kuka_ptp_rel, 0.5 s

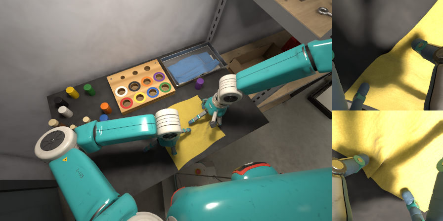R joints 123 14 -127 97 130 -35 57, 388 -5 15, -1 3 -100, 95 30 0, 70, tips 0 -42 123, 95 0 110, 0 41 123, -95 0 109. L joints 54 54 -61 137 -109 94 107, 297 188 15, 0 -4 -100, 95 30 -1, 88, tips 0 50 123, 96 0 109, 0 -51 123, -96 0 108. Torso joints 398. Base. Camera 157 236 642, 40 -8 -91, -12 -99 4

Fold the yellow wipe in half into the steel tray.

R: PTP_REL {A1 -0.74, A2 -0.53, A3 -0.25, A4 -0.64, A5 -0.35, A6 0.26, A7 0.08}
R: GRIP(71.9)
L: PTP_REL {A1 -0.50, A2 -0.23, A3 -0.46, A4 -0.46, A5 -0.86, A6 -0.33, A7 -0.37}
L: GRIP(87.7)
